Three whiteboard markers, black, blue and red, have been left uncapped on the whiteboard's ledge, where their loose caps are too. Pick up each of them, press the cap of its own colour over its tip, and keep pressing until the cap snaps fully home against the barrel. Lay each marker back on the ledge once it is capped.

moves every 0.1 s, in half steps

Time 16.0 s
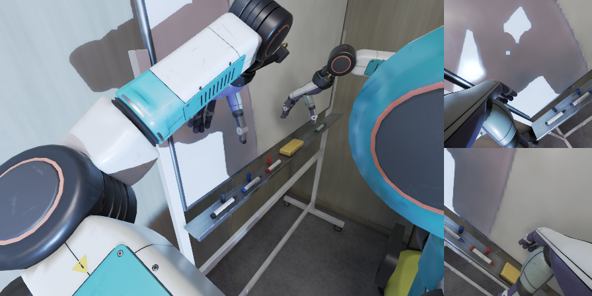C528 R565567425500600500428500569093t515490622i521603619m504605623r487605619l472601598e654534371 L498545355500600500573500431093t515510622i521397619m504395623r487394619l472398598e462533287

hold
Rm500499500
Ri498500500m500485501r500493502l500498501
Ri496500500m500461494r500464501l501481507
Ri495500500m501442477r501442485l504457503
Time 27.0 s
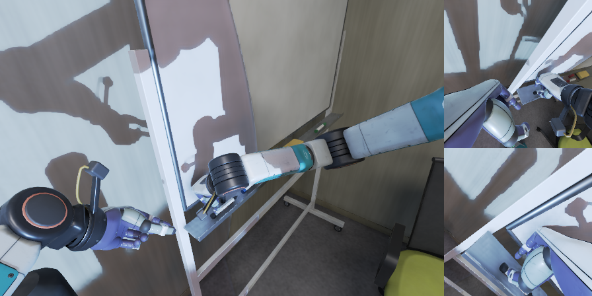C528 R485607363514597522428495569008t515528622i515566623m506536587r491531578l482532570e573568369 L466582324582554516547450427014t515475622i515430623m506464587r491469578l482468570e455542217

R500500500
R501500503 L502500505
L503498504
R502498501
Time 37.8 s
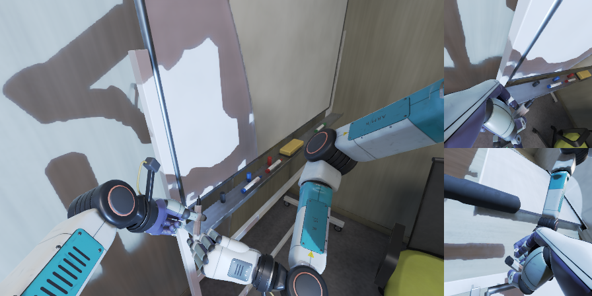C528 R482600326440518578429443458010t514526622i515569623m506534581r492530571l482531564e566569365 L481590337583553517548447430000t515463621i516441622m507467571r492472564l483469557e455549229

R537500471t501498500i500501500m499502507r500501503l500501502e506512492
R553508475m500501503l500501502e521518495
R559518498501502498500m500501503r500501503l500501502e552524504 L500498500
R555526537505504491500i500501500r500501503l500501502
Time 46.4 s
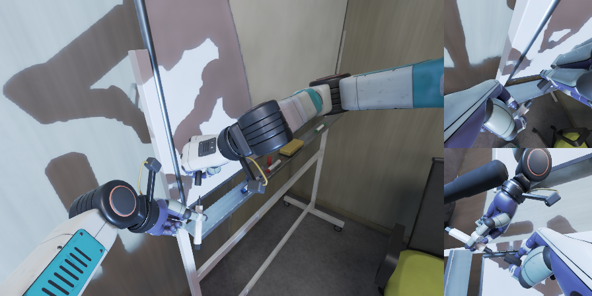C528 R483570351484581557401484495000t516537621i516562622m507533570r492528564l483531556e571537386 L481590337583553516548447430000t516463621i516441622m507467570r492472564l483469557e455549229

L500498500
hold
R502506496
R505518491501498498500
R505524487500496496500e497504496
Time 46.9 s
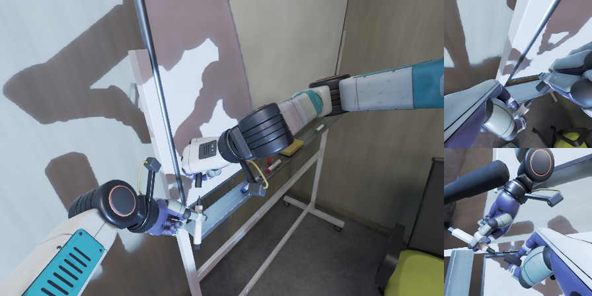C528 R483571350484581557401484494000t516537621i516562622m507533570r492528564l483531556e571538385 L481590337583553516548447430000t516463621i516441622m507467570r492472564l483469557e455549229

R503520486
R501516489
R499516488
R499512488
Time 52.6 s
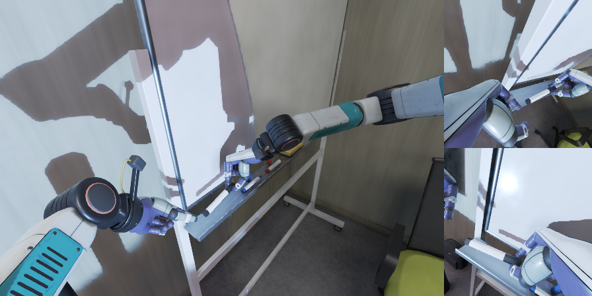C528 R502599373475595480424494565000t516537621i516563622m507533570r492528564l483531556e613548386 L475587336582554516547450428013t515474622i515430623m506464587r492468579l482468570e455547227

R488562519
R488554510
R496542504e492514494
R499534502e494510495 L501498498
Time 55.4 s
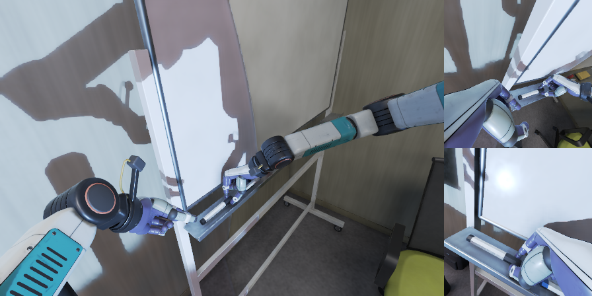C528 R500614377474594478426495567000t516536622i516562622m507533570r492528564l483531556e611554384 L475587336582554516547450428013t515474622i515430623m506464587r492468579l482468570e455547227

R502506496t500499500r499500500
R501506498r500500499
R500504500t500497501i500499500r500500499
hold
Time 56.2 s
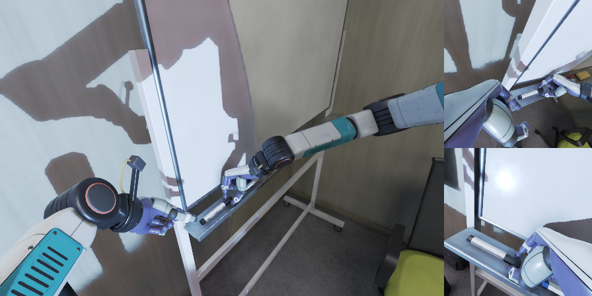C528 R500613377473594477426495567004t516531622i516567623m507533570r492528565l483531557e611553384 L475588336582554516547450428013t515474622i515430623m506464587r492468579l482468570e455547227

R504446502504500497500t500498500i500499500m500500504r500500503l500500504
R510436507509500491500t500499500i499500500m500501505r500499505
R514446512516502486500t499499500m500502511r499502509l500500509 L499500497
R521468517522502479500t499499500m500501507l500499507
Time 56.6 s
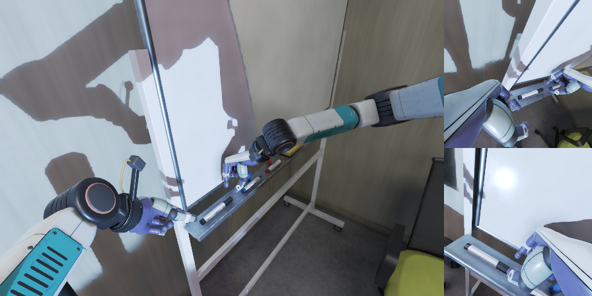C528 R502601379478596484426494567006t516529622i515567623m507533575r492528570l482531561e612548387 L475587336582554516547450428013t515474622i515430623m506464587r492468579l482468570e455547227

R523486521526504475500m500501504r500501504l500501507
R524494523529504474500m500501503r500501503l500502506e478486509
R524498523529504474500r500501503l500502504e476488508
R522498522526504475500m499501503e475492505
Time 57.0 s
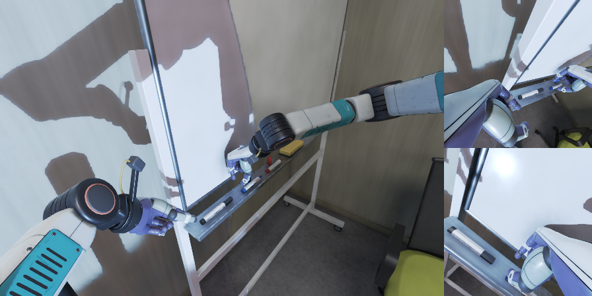C528 R508599384497600505427495568008t515528622i515567623m507535581r492531576l482532569e607545388 L475588335582554516547450428013t515474622i515430623m506464587r492468579l482468570e455547227

R521506520525504477500m499501503r500501501l500500502
R519516521524504479500m500501503 L502498501
R514526516518502482500m500501503
R504534509
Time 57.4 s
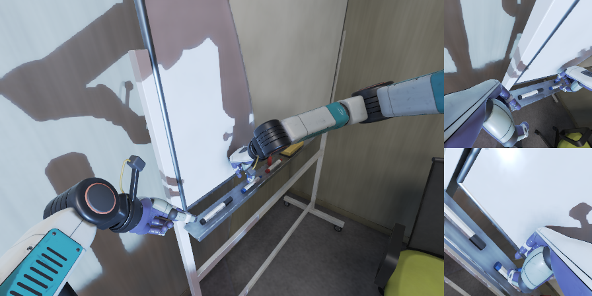C528 R512602389513597521428495569008t515528622i515567623m506536585r492532578l482532570e603546388 L475587336582554516547450428013t515474622i515430623m506464587r492468579l482468570e455547227

R498530504m500501502
R499514502
Rm500500501
R501500498
hold
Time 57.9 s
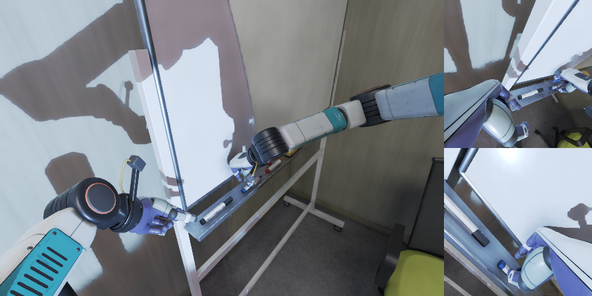C528 R512607390514597522428495569008t515528622i515567623m506536587r492532578l482532570e602548387 L475587336582554516547450428013t515474622i515430623m506464587r492468579l482468570e455547227

R502508501
R502524501500502500500
R501534498
R501534498
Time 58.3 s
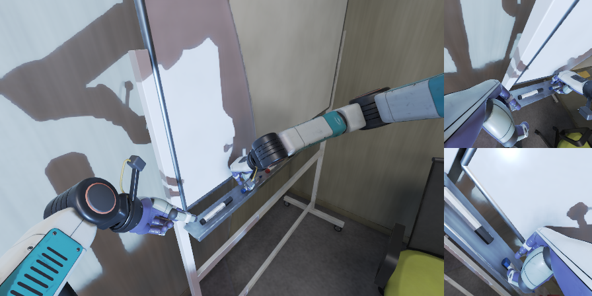C528 R512611390514597522428495569008t515528622i515567623m506536587r492532578l482532570e602550386 L475587336582554516547450428013t515474622i515430623m506464587r492468579l482468570e455547227

R501524498t500503500
R504512497t500504500i500499500
hold
Rt501503501i500498500
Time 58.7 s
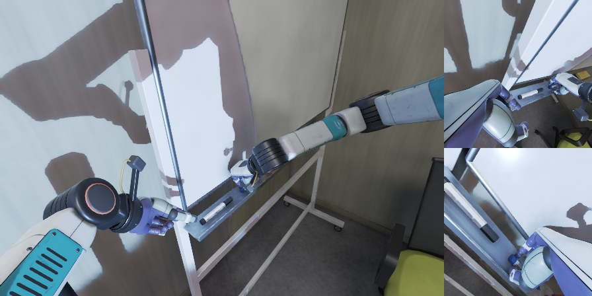C528 R512614389514597522428495569004t513532621i515566623m506536587r492532578l482532570e602551386 L475587335582554516547450428013t515474622i515430623m506464587r492468579l482468570e455547227

Rt502503501
Ri500498500 L500500500
Rt502504500i501496499
Rt502505500i501496499
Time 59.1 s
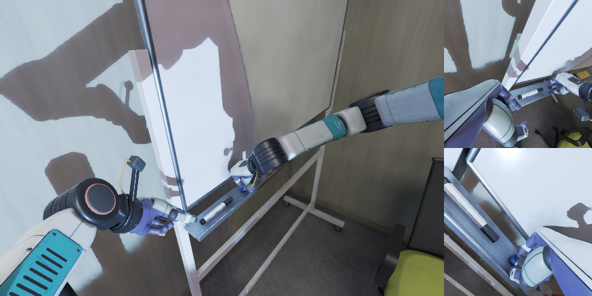C528 R513613389514597521428495569002t513533622i516564622m506536587r492532578l482532570e602551386 L475587335582554516547450428013t515474622i515430623m506464587r492468579l482468570e455547227

Ri500498500
Rt503504498i500501500
Rt504510496i501493499m500499496r500499496l501500497
Rt504516493i502485496m500498496l502499496
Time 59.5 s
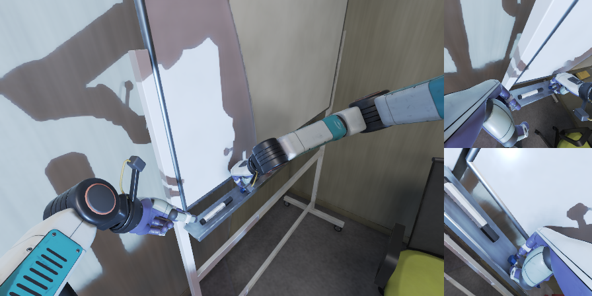C528 R513614389514597521428495569001t513535622i516564623m506536587r492532578l482532570e602551386 L475587335582554516547450428013t515474622i515430623m506464587r492468579l482468570e455547227

R504506502i503483495m500498496r500499496
Rt504517494i503482495m500498496r500499496l502500496
R504494500m500498496r500499496l502500496
R505476498m500499496r500499496e504486506
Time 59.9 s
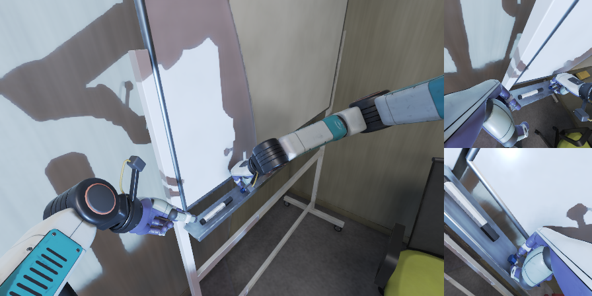C528 R513614389514597521428495569000t514537621i517563622m506533581r492530573l483531564e602551386 L475587335582554516547450428013t515474622i515430623m506464587r492468579l482468570e455547227

R506452492505498503500t503513496i501485496m500499496r500499496l501499496e506476510
R507438481512492504500t502508498i500491498m500499496r500499496l500499496
R505446471518488505500t502506498i500493498m500499496r500499496
R503470468523484507500t502508497i501492498m501499496r500499496l500500498
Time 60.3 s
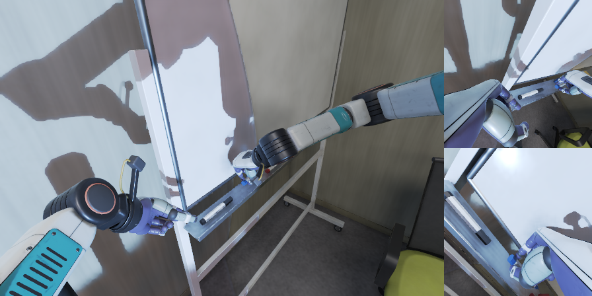C528 R514602386510595530425488565000t514536622i516563622m506532576r492529569l483530559e604547388 L475587335582554516547450428013t515474622i515430623m506464587r492468579l482468570e455547227

R499488466527480509500t501510497i501490498m501500496r500500496
R499496466527480509500t501513495i502488497r500500496l500501499
R497500465527480509500t500508498i501493499m500500497l500501499
R497504465529480510500
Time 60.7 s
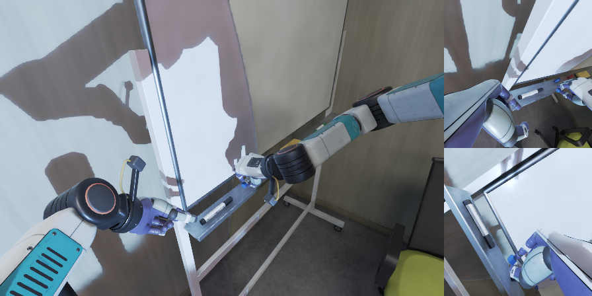C528 R513600379498587549418471549000t514536622i516563622m507532572r492529565l483531557e605550386 L475587335582554516547450428013t515474622i515430623m506464587r492468579l482468570e455547227

R498506468529480510500l501500501
R498504468529480510500t501508497e496514494
R498504468529480510500
R498504468529480510500
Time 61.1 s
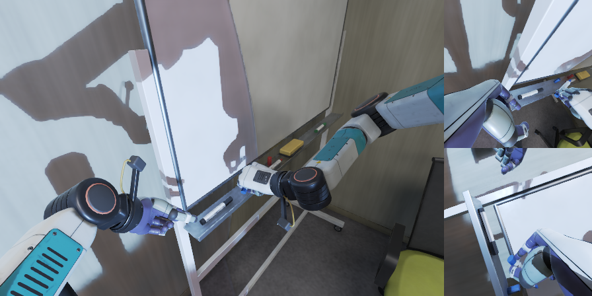C528 R512601373483573566415456527000t514535622i516562622m507532571r492529565l483531557e604554384 L475587335582554516547450428013t515474622i515430623m506464587r492468579l482468570e455547227

R498506468527480509500
R499506470527482509500
R499506470529482510500 L508500506
R497504470529480510500 L520500519
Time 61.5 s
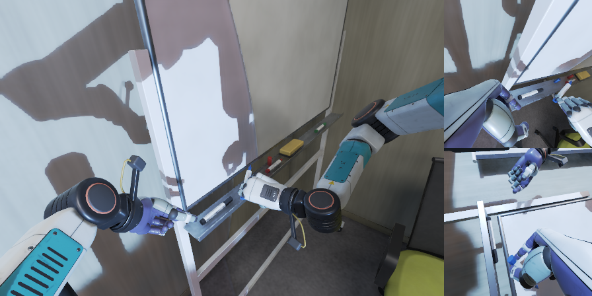C528 R511602366468556576416447505000t514535622i516562622m507532571r492529565l483531557e604558382 L476587336582554516547450428013t515474622i515430623m506464587r492468579l482468570e455547228

R497506470527480509500 L534498535
R499506470527480509500e491506495 L547498548
R498506472529480510500 L558500558
R498504472529480510500 L563500565
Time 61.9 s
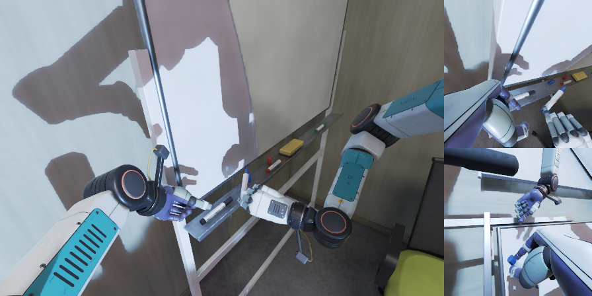C528 R510602360453537580421443480000t514535622i516562622m507532571r492529565l483531557e603560380 L485587346583554516547450427013t515474622i515430623m506464587r492468579l482468570e455550237

R497504471527480509500 L562500565
R495502475523482507500 L556498557
R490500479517486506500 L546498546
R483494485512492504500 L533498532
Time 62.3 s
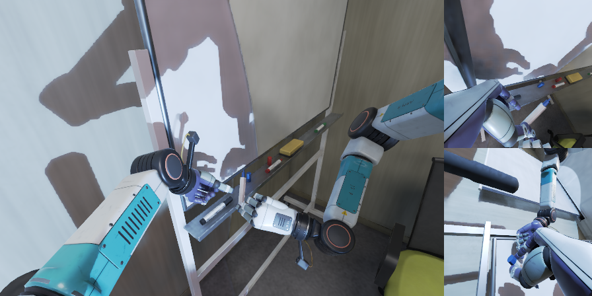C528 R508602354441520578428443460000t514535622i516562622m507532571r492529565l483531557e601562379 L498587359582554516547450428013t515474622i515430623m506464587r492468579l482468570e458553251

R483492489506496501500 L520498519
L508500506
hold
hold
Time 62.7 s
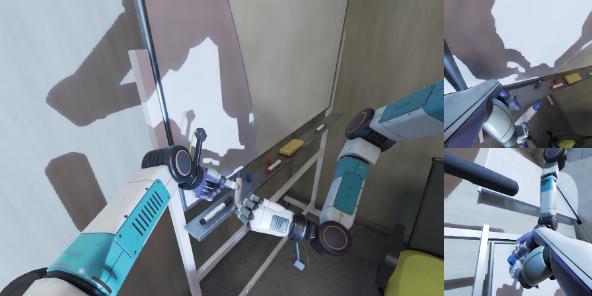C528 R506601353439517578429444457000t514535622i516562622m507532571r492529565l483531557e600562379 L500587361582554516547450428013t515474622i515430623m506464587r492468579l482468570e459554254

hold
L500498500
Le496494500
hold
hold
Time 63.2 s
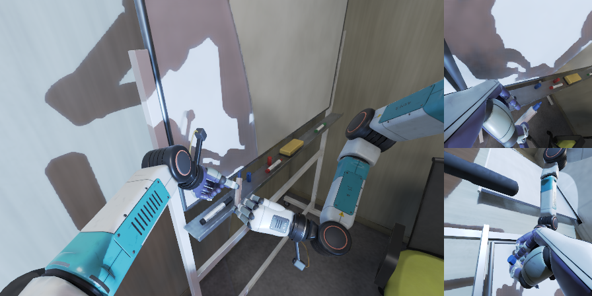C528 R506601353439517578429444457000t514535622i516562622m507532571r492529565l483531557e600562379 L500587361582554516547450428013t515474622i515430623m506464587r492468579l482468570e458553254

hold
L512504504501498498500t501499501i500501500
L521512506500496496500
L526514506498496495500t500499500
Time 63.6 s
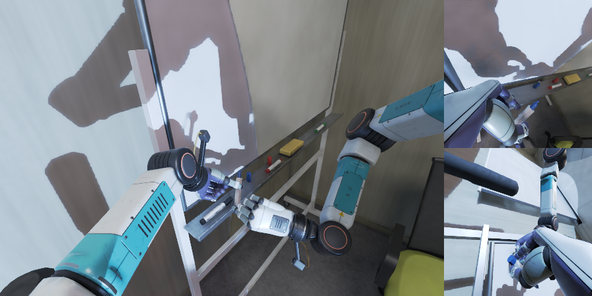C528 R506601353439517578429444457000t514535622i516562622m507532571r492529565l483531557e600562379 L503589362583553517547449428012t515474622i515431623m506464587r492468579l482468570e459554254

L520510505500496496500
L510506503
L504502500
Rt500508497m500501501r499501499
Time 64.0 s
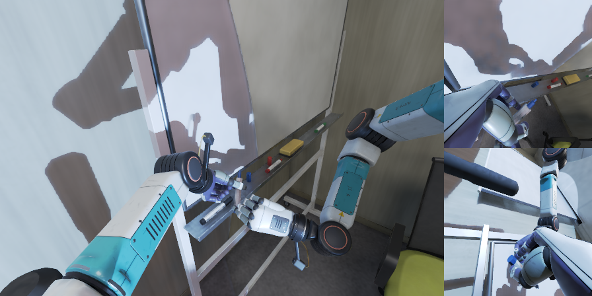C528 R506601353439517578429444457000t514535622i516562622m507532571r492529565l483531557e600562379 L505590363584551519548448429011t515473622i515431623m506464587r492468579l482468570e460556255

Lt500499500i500503499
Lt500496500i500506499
hold
Lt500496500i500500501
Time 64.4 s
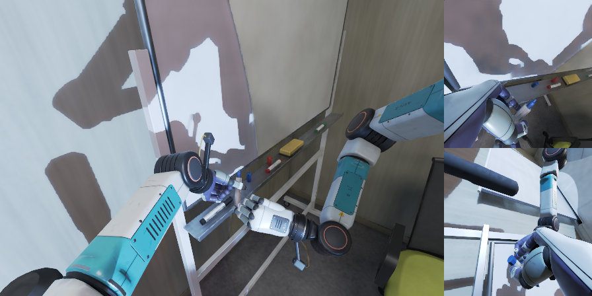C528 R506601353439517578429444457000t513535622i516562622m507533572r492529565l483531557e600562379 L505590363584551519548448429005t515470622i516437622m506464587r492468579l482468570e460556255

Lt500496500
Lt500496500i500499500
Lt500496500i500503499
Lt500496500
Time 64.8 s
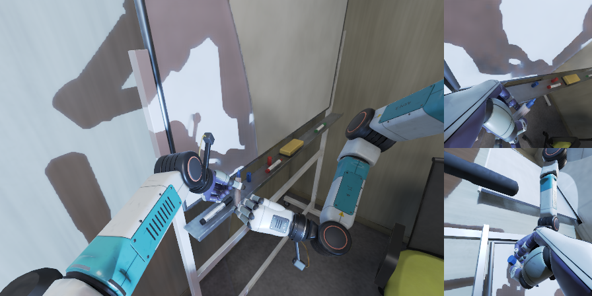C528 R506601353439517578429444457000t513535622i516562622m507533572r492529565l483531557e600562379 L505590363584551519548448429001t515466622i516436622m506464587r492468579l482468570e460556255

Lt500496500i500499500
Lt500497499i500498501r500500499
Lt501491496i501505499m500501497r500501496l501500498
Lt502486493i502514497m500502496l501501496
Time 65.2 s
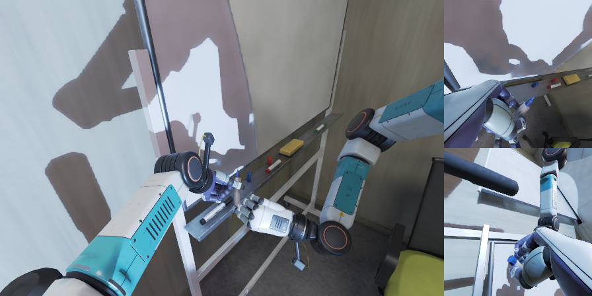C528 R506601353439517578429444457000t513535622i516562622m507533572r492529565l483531557e600562379 L505590363584551519548448429000t515462621i516435622m506464585r492469577l482468569e460556255

Lt501486494i502515496m500502496r500501496l502501496
Lt501486494i502514496m500502496r500501496l502501496
Lm500502496r500501496l501501496
Li502513497m500501496r500501496l501501496
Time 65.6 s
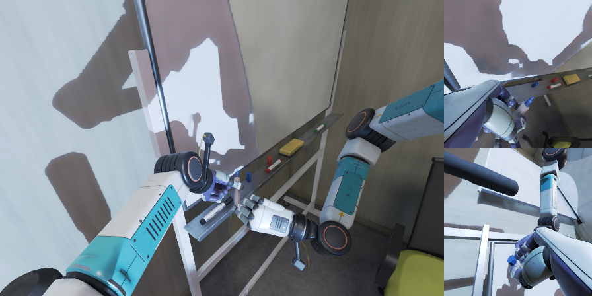C528 R506601353439517578429444457000t513535622i516562622m507533572r492529565l483531557e600562379 L505590363584551519548448429000t515462620i516437622m506466581r492470573l484470564e460556255

Lm500501496r500501496l501501496
Rt501506498i500495499l500500501 Lm500501496r500501496
Rt500502500i500498500r500500499l500500501 Lm500501496r500501496l500500498
Rt500499500i500501500r501500500l501500500 Li502514496m501501496r500501496
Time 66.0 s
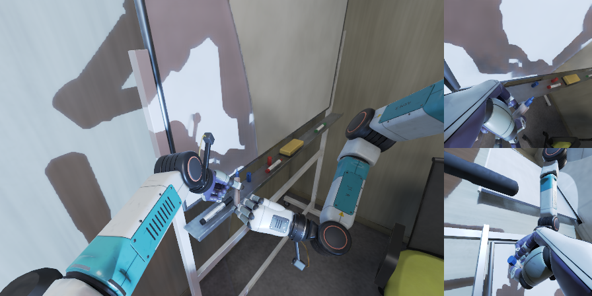C528 R506601353439517578429444457000t512534622i516562622m507533572r492529565l483531558e600562379 L505590363584551519548448429000t515462621i516437622m506467576r492471569l484470560e460556255

Rr501500500l501500500 Lm501501496r500501496l500499499
Rt500499499i500501500r499500500
Ri500501500r499500500 Lm500500497r500500497l500499499
Rt500497500i499503501
Rt501493500i499506500m500501503r500500503l500500502
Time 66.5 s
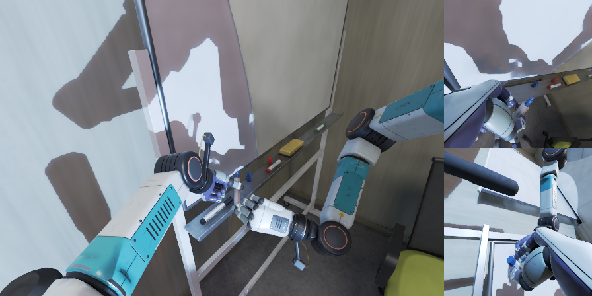C528 R506601353439517578429444457001t512533622i516564623m507533572r492529566l483531557e600562379 L505590363584551519548448429000t515462620i516437622m507468572r492472566l483469557e460556255

Rt502493500m499501509r500501507l500500505 Lt502486495m500500498r500500497l501500500
Ri500503500m499501507l500500507
Rr499501507l500501508
Rt501500500m500501506r499501506l499502507
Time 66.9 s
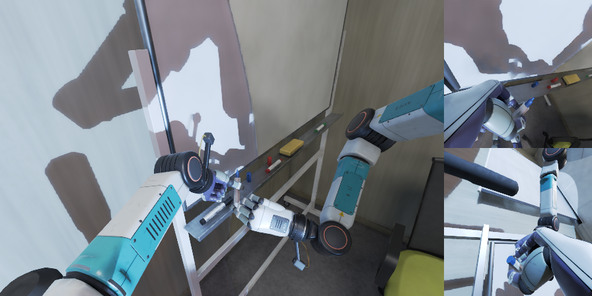C528 R506601353439517578429444457010t514526622i515568623m506534579r492530573l483531564e600562379 L505590363584551519548448429000t515462621i516437622m507468570r493472564l483470557e460556255

R503498499m500501506r500501503l500500503
R513498487r500501502l500501502
R529498474t501499500i500501500m500501503l500501503e506504496
R546504472m500501502e516506495 L501498498
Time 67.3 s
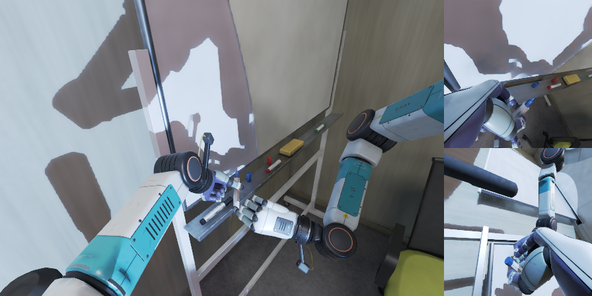C528 R508601351439518578429444457011t515526622i515569623m506535585r491531577l482532568e601563379 L505590363584551519548448429000t515462621i516437622m507468570r493472564l483470557e460556255

R558510482t500499500e530504495
R558522518503502495500e540490505
R545524552505506487500e544474515
R525512566505508478500e536460522 L500500500
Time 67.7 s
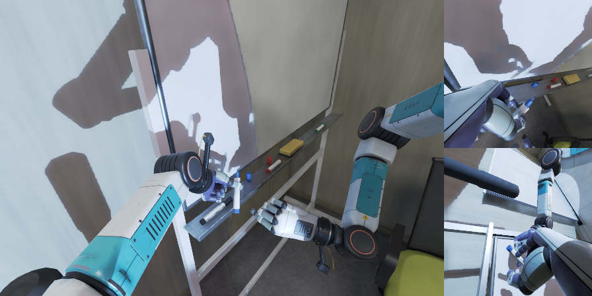C528 R521605354442519579425449458012t515525622i515570623m506536586r491531578l482532570e609561380 L505590363584551519548448429000t515462621i516437622m507468570r493472564l483470557e460556255

R508494569507510472500
R499486569508512471500
R499484569506512470500
R500484567506512470500
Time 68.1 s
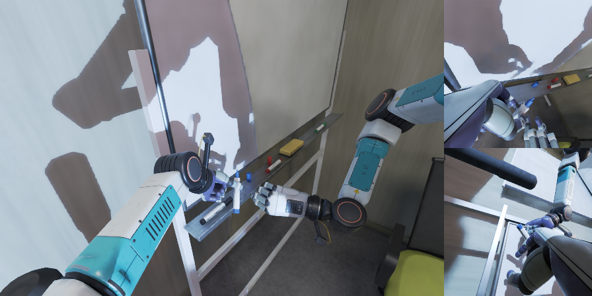C528 R522604369454526585413469462013t515525622i515570623m506536586r491531578l482532570e615550385 L505590363584551519548448429000t515462621i516437622m507468570r493472564l483470557e460556255

R500484567509512469500
R496486570509512469500e504456518
R495490572505510471500e499458515 L500498500
R493502568505508476500e496470512
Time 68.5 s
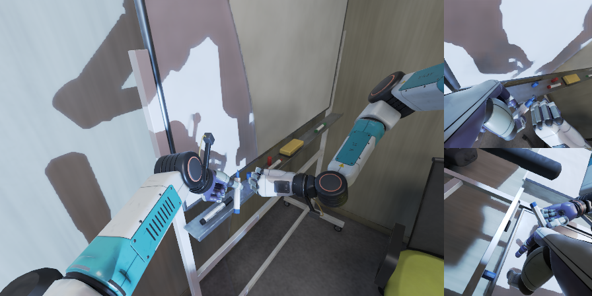C528 R522601383466530589406489468013t515525622i515570623m506536586r491531578l482532570e616541389 L505590363584551519548448429000t515462621i516437622m507468570r493472564l483470557e460556255

R492514561504506484500e492484507
R491520545502504492500
R492520529
R495512513 Lt503486494r499499498
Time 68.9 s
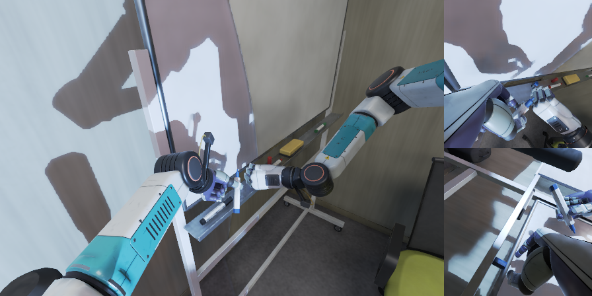C528 R520605396473531591404500472013t515525622i515570623m506536586r491531578l482532570e615539390 L505590363584551519548448429000t515462621i516437622m507468570r493472564l483470557e460556255

hold
hold
hold
hold
L500500500
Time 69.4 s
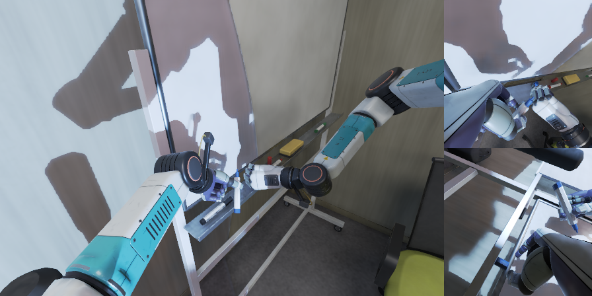C528 R520605396473531591404500472013t515525622i515570623m506536586r491531578l482532570e615539390 L505590363584551519548448429000t516462621i516437622m507468570r492471564l483469557e460556255

L501502498
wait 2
L500498500
hold
R500506504
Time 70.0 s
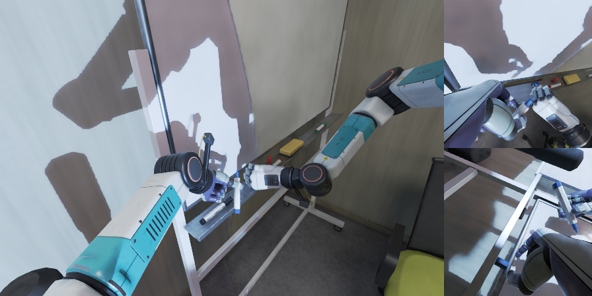C528 R520605396473531591404500472013t515525622i515570623m506536586r491531578l482532570e615539390 L505590363584551519548448429000t516462621i516437622m507468570r492471564l483469557e460556255

R495514513
R493520519t500502500
R493520523
R494516521t501508498i501494499m500500498r500499498l501500499
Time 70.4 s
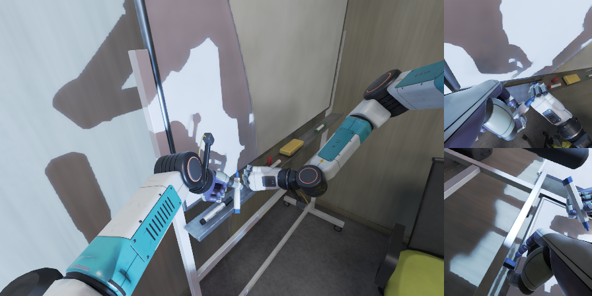C528 R519609400473531591404500472011t515526622i515570623m506536586r491531578l482532570e613541389 L505590363584551519548448429000t516462621i516437622m507468570r492471564l483469557e460556255

R493512519t500501500i499500500m500501500r500500499l500500501
R495508513t500501500i500501500
R499504506t500506499i500496500m500499499r500499498l500500499
Rt500498501i500501501m500500501r500500501l500500501
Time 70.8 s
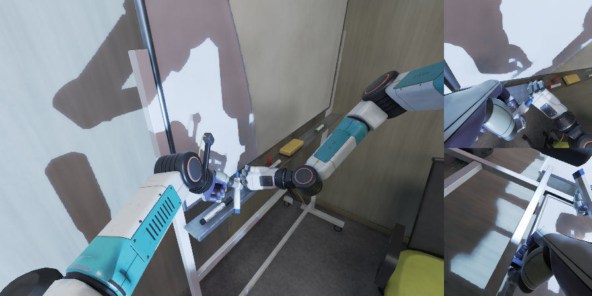C528 R518611403473531591404500472007t515530621i515568623m507536586r491531578l482532570e612541389 L505590363584551519548448429000t516462621i516437622m507468570r492471564l483469557e460556255

Rt500500501i500501500r500500501
Rt500506499i500495499m500500499r500500498l501500500
Rt500502501i500497500m500500501r500500499l501500501
Rt500504500
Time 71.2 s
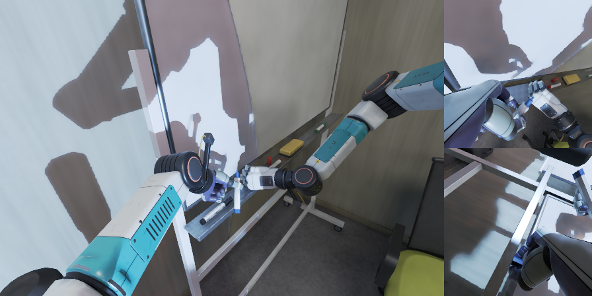C528 R518611403473531591404500472002t515533621i515565622m507536586r491531577l482532570e612541389 L505590363584551519548448429000t516462621i516437622m507468570r492471564l483469557e460556255

Rt500502501r500500501
Rt500504500i501497500l500501501
Ri501496499
Ri500499500
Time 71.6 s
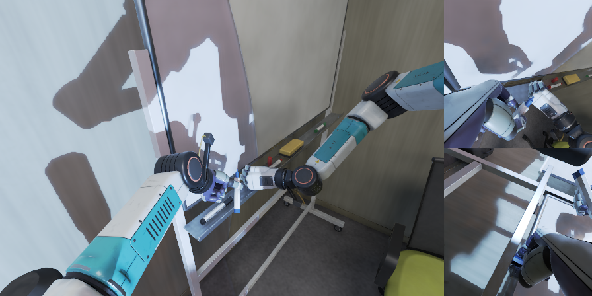C528 R518611403473531591404500472000t515535622i516564622m507536587r491531579l482532571e612541389 L505590363584551518548448429000t516462621i516437622m507468570r492471564l483469557e460556255

Rt500506497i500494499m500500499r500500498l501500499
Rt501513494i501488497m500498496r500499496l501499496
Rt502517492i503481495l502499496
Ri503483495m500498496r500499496l502499496
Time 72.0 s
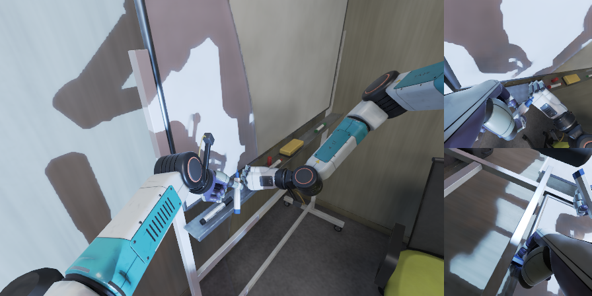C528 R518611403473531591404500472000t515537621i516561622m507535584r492531576l482532567e612541389 L505590362584551519548448429000t516462621i516437622m507468570r492471564l483469557e461556254

Rt502517493m500498496r500499496l502500496
Rm500498496r500499496l501499496
Rt503518493i502486496m500499496r500499496l501499496
Ri501487496m500499496r500499496l500499496
